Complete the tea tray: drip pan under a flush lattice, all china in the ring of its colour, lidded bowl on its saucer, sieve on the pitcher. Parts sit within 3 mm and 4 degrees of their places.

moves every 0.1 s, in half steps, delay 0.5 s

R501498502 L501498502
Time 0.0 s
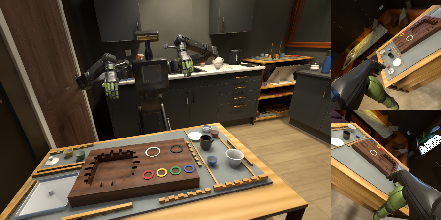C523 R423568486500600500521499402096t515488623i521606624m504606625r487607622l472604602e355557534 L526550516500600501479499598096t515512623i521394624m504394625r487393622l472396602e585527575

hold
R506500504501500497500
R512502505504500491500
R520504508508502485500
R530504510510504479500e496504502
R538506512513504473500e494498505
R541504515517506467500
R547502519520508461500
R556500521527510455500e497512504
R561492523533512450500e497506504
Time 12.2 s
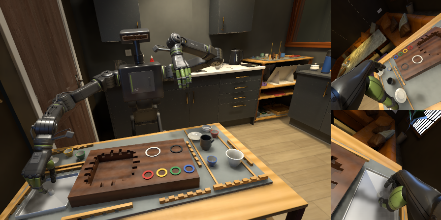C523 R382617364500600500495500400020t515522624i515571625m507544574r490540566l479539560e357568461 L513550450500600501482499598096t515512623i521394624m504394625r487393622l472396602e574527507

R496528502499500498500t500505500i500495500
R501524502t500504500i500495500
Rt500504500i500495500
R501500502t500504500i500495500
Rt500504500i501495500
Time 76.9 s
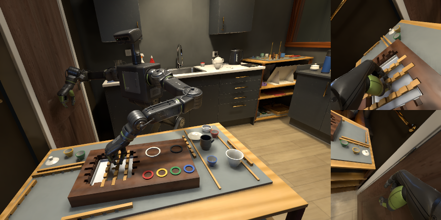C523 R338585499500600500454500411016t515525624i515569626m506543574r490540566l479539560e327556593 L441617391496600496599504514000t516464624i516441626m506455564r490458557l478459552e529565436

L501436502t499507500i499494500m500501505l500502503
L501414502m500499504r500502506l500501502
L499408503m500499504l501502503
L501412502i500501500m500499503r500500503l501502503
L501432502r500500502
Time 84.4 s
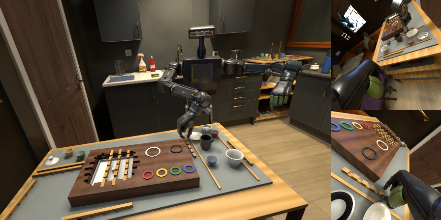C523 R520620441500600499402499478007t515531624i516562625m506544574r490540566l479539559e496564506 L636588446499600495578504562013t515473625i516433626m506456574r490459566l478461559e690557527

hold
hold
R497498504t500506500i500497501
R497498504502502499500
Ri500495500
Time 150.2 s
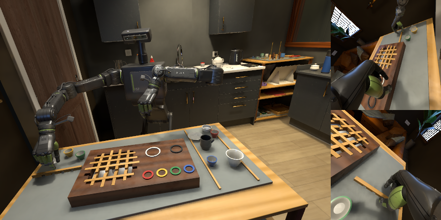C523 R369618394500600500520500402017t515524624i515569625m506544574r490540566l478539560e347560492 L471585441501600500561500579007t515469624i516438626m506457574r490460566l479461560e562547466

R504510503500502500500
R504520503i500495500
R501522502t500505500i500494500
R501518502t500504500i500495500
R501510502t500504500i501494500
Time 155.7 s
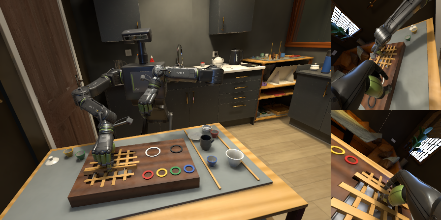C523 R437613379503596471509471405001t516535625i516557626m506545564r490542557l478541553e379564470 L471585441501600500561500579007t515469624i516438626m506457574r490460566l479461560e562547466

R503504492527500504500
R501506497514500502500
R500506500
R499504503
hold
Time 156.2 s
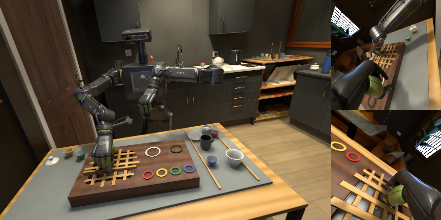C523 R437615379501599487509487401001t515535625i516558626m506545564r490542557l478541553e383562468 L471585441501600500561500579007t515469624i516438626m506457574r490460566l479461560e562547466

hold
hold
R498496501t501506498i501495498 L513498500t500508500i499491500
Rt500501500i500499500 L531498495500502500500t500520500i499479500
R499494503t500499500i500502500 L555500488501504502500t500527500i499472500
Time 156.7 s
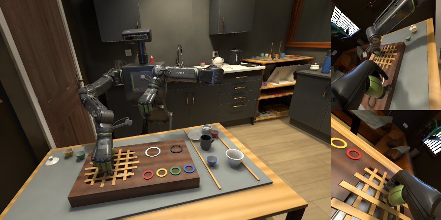C523 R438617378499600496509496400001t515535625i516557626m506545564r490542557l478541553e390561466 L471585441501600500561500579007t515469624i516438626m506457574r490460566l479461560e562547466

R499492503t500497500i499504500 L572504484500504500500
R499484503t500496500i499505500 L588508483500504500500i500490499
R500470504e499482498 L594510482500506500500
R496450513502498499500t500499500i500502500m500499503r500500502l500500502e487468500 L595512479500506500500
R493436526502494499500t500501499m500499505r500497503l500499504 L593514480500504500500
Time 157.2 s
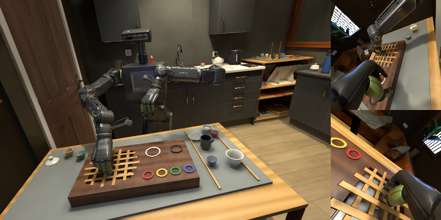C523 R437617378499600496509496400003t515533625i516558626m506545564r490542557l478541553e390561466 L476585440500600500562500579026t515481624i515424626m506457574r490460566l479461560e566547469

R489430544502490499500m500501505r500499506 L593518480502504499500
R485430559502486499500m500501504l500500503 L593520480499506498500
R483434569502484499500m500501503l500500502 L593524480499506498500
R484440575502482499500r500500502 L591528481500506500500
R482448579503482501500m500500502r500500502e440470532 L589532482500506500500
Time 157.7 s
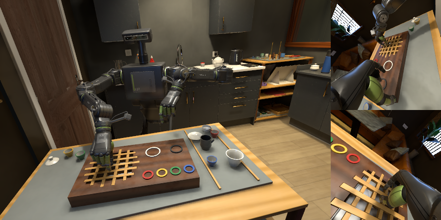C523 R437608380500600497510497401008t515530625i515563626m506544566r490542559l478541554e388557466 L501589434499600500565500576050t515497624i515409625m506457574r490460566l479461560e582551487

R481454581504480500500l501500501 L587538481499504498500
R482466576504482500500 L574542483499504498500
R484478566504484498500m500499501r500500501 L559546488
R489486550502488499500l500499501 L535538494
R492494533503492501500m500499501 L514528497500502500500
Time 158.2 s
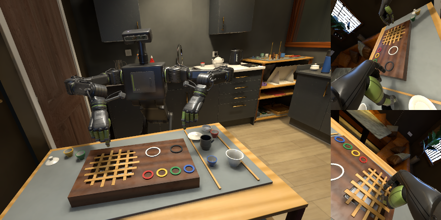C523 R433591397500600497524497403008t515531624i516563626m506545571r490540564l478540558e371549472 L527596428499600500569501572050t515497624i515409625m506457574r490460566l479461560e590554504

R496498518m500499501 L504514500
hold
R497498504 L497498504499500498500
L497496504
hold
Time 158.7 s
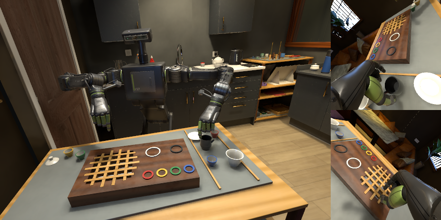C523 R430584414500600499538499407007t515531624i516563626m507544573r490541566l479539559e358545481 L543607425499600500571501571050t515497624i515409625m506457574r490460566l479461560e592554509

hold
hold
L496498502
R498500501 L494496501
hold
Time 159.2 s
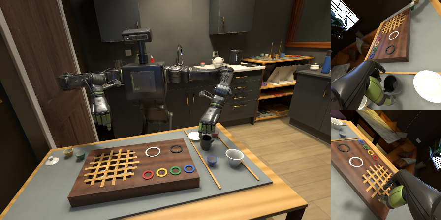C523 R429584416500600500539500408007t515531624i516563626m507543574r490540566l478539559e357545482 L544609425499600500571500570050t515497624i515409625m506457574r490460566l479461560e592555509

hold
L499498503
hold
L499506503t500494500i500506500
L502520504
L502530504t500494500i500506500
L499530503498500501500t500495500i500506500
L498520501t500495500i500506500
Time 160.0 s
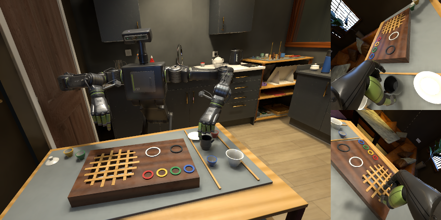C523 R429585415500600500539500408007t515531624i516563626m507543574r490540566l478539559e357545482 L543608424499600500571500570050t515497624i515409625m506457574r490460566l479461560e592555508

L499508503t500495500i500506500
Li500505500
Lt500497500i500505500
Lt501498500i501503500
Lt501493500i501507500m500500498r500499498l500500498
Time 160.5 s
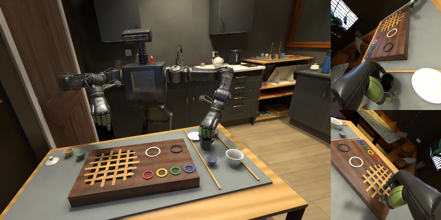C523 R429585415500600500539500408007t515531624i516563626m507543574r490540566l478539559e357545482 L544615425499600500571501570038t515490624i515417625m506457574r490460566l479461560e592555508

Lt501487499i502513499m500500497r500500497
Lt500486498i501514498m500500497l501500497
Lt500484498i501515498m500500497r500500497
Lt501484498m500500497r500500497l501499498
Lm500500497r500500497l500500498
Lm500500497r500500497l500500498
L498490501
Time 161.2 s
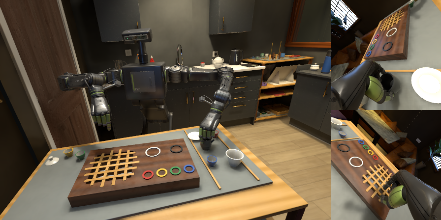C523 R429585415500600500539500408007t515531624i516563626m507543574r490540566l478539559e357545482 L544616425499600500571501570032t515486624i515422625m506457572r490460565l479461558e592556508

L496478502m500500497r500499497l500499498
L487462497499494498500
L473448491499486498500m500500497r500499498l500499498
L453440483500478500500
L437442478500472500500e488492459
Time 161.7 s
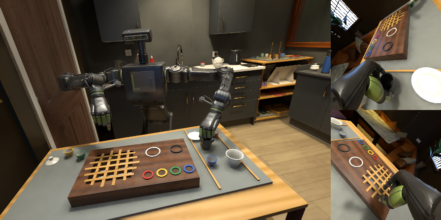C523 R429585415500600500539500408007t515531624i516563626m507543574r490540566l478539559e357545482 L544616425499600500571501570031t515486624i515423626m506456567r490460560l479460555e592556509

L426450473500466500500m500499499r500499499l500499499e481492445
L419458469500462500500e473494433
R499498503 L418466470500460500500
L415472469500458500500r499499499
L419488469498460501500
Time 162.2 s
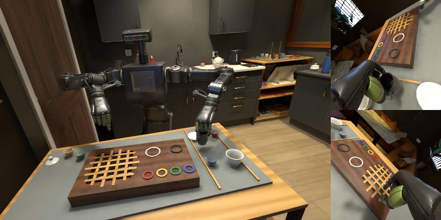C523 R429585416500600500539500408007t515531624i516563626m507543574r490540566l478539559e357545482 L537604422499600500562501579031t515486624i515423626m506456564r490459557l478459552e591555506

L428504473498464501500
L449516483500474500500
L471520492500486500500
L491516500
L499506503
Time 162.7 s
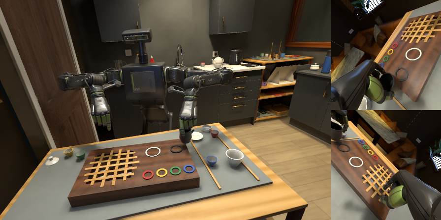C523 R429585415500600500539500408007t515531624i516563626m507543574r490540566l478539559e357545482 L515595413500600500530500595031t515486624i515423626m506455563r490458556l478458551e582553487

hold
hold
hold
L498498501
L498502501499500503500
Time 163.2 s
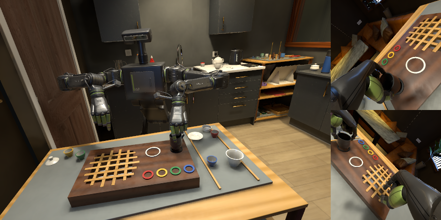C523 R429585415500600500539500408007t515531624i516563626m507543574r490540566l478539559e357545482 L506600409500600500514500599031t515486624i515423626m506455563r489458556l478458551e573555476

L500504500
L501504502
L499504503
L499506503
L498506501
L499506503
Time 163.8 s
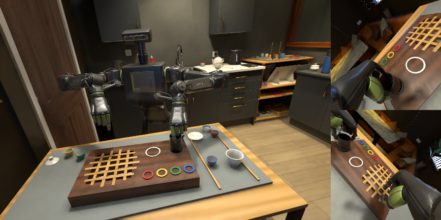C523 R429585415500600500539500408007t515531624i516563626m507543574r490540566l478539559e357545482 L505600409499600500514500599031t515486624i515423626m506455563r489458556l478458551e574555476

L499504503
L499496503
hold
hold
hold
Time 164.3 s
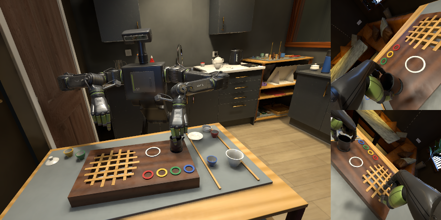C523 R429585415500600500539500408007t515531624i516563626m507543574r490540566l478539559e357545482 L506603408499600500514500599031t515486624i515423626m506455563r489458556l478458551e574556476

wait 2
Lt501485498r500499500
Lt501493499i501507499
Lt500501500i500499500r500501500
Lt500502500i500498500r500501500
Lt500504500i500496500
Lt500510500i500489500m500501503r500501502l500501502
L499494503t500509500i500490500m500501507r500501504
L499480503t500505500i500494500m500502507l501502505
L501466502m500500506r500501506l501501504
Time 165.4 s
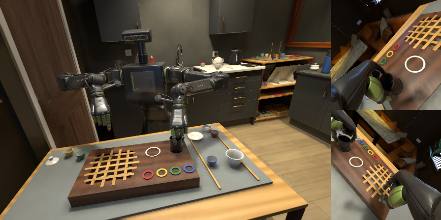C523 R429585415500600500539500408007t515531624i516563626m507543574r490540566l478539559e357545482 L506603408499600500514500599034t515487624i515421626m506455563r490458556l478458551e574556476

L512456496t500499500m500500505l500500503
L530456489500498500500i500501500r500500504l500500502
L557474480501496497500r500500502l500500502
L581494470499496498500r500500502
L590514466500496500500
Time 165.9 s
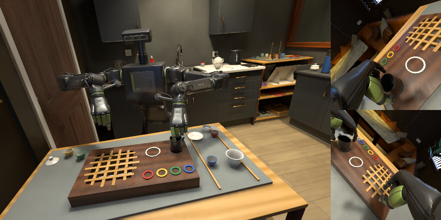C523 R429585415500600500539500408007t515531624i516563626m507543574r490540566l478539559e357545482 L506600409499600500514500599047t515496624i515411626m506457570r490459560l478460555e574556476

L590530466500496500500
L587544467500496500500l501501501
L578552472499494498500e509510513
L561562478e505512509
L546564484e502514504
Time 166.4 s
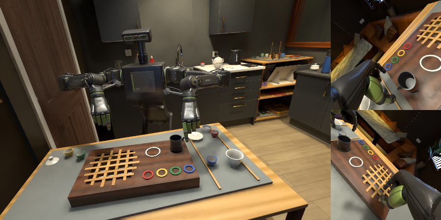C523 R429585415500600500539500408007t515531624i516563626m507543574r490540566l478539559e357545482 L520594403499600500512500599046t515495624i515411626m506457574r490460565l478460558e577554480

L525552492
L508534498
L501514502
L497502504
hold
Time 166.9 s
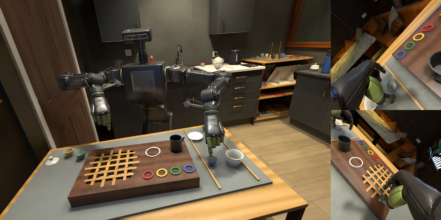C523 R429584415500600500539500408007t515531624i516563626m507543574r490540566l478539559e357544482 L541609395500600500508500600046t515495624i515411626m506457574r490460566l479461559e581557486

hold
L498512501500498500500t500496500i500504500
L498524501
L498526501t500496500
L497522504t500496500i500504500
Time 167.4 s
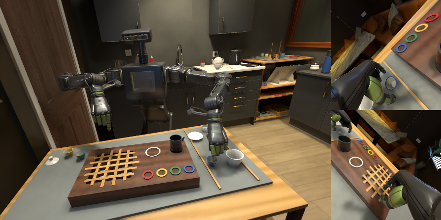C523 R429585415500600500539500408007t515531624i516563626m507543574r490540566l478539559e357545482 L544616394500600500508500600046t515495624i515411626m506457574r490460566l479461559e581559486

L499512503t500496500i500504500
Lt500496500i500504500
Lt500496500i500504500
Lt500497500i500505500
Lt500497500i500505500
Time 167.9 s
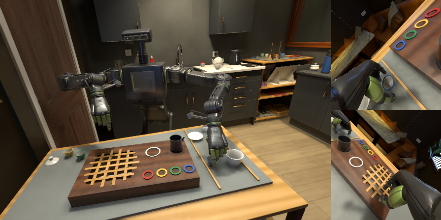C523 R429585415500600500539500408007t515531624i516563626m507543574r490540566l478539559e357545482 L543621394500600500507500600040t515491624i515415626m506457574r490460566l479461559e581561485

Lt500496500i500506500
Lt500496500i500506500
Lt500496500i500506500
Lt500496500i500507500
Lt500499500i500503500
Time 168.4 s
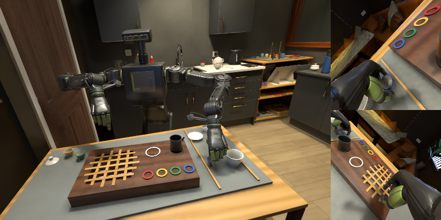C523 R429585415500600500539500408007t515531624i516563626m507543574r490540566l478539559e357545482 L543622394500600500507500600031t515486624i515422626m506457574r490460566l479461559e580561485

Lt501494499i501507498m500499499r500499499l500500499
L497494504t501491498i502509497m500500497r500500497l500500497
L496482502m500500497l501500497
L496466500t501489499i501509499m500500497r500500497
L485448492i500509499m500500497r500500497l501499498
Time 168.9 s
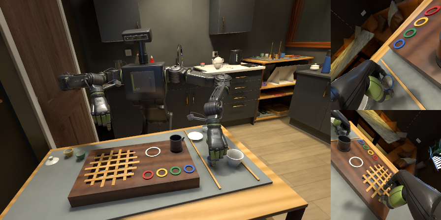C523 R429585415500600500539500408007t515531624i516563626m507543574r490540566l478539559e357545482 L544622394500600500507500600025t515482625i515428626m506457574r490460566l479461559e580561485

L470434481500502500500m500500497l500500498
L452436471502504499500i501510498m500500497r500500497l500500498
L435442461500504500500t500491499m500500497l500500498
L426456455500504500500m500500497r500499497l500499498e449482443
L422468452500506500500e441484440
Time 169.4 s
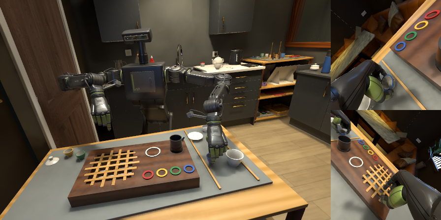C523 R429585415500600500539500408007t515531624i516563626m507543574r490540566l478539559e357545482 L543619394500600500507500600023t515482624i516429625m506457570r490460563l479461556e581561485

L427486454m500499498r500499498l500499498e437498447
L438504462499504498500
L459514476
L482524491t501490498m500499499r500499499l500499499
L495510498498500501500
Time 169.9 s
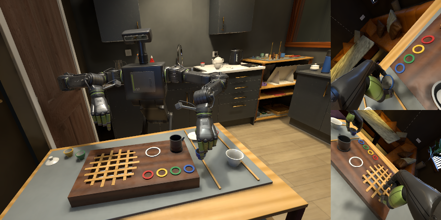C523 R429585415500600500539500408007t515531624i516563626m507543574r490540566l478539559e357545482 L530604384499600501510499600023t515481625i515429626m506457566r490460559l479460553e572557474

hold
Lt501491499r499499499
hold
hold
L501500502498500501500
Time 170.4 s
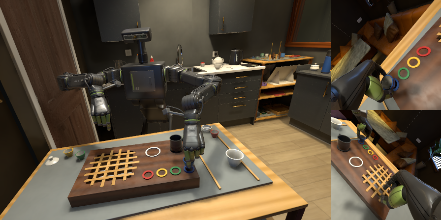C523 R429585415500600500539500408007t515531624i516563626m507543574r490540566l478539559e357544482 L516606375500600501513499599024t515481625i515429626m506455563r490459557l478459551e560558464

L501504502
L501506502
L498504501
L498506501
L499506503
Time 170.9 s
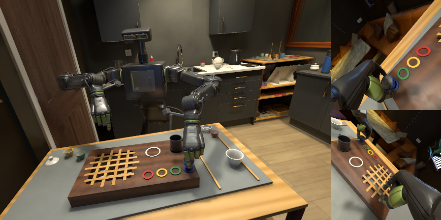C523 R429585415500600500539500408007t515531624i516563626m507543574r490540566l478539559e357544482 L516606375500600500513500599024t515481625i515429626m506455563r490458556l478458551e560558464

L499506503
L499506503
hold
L499496503
hold
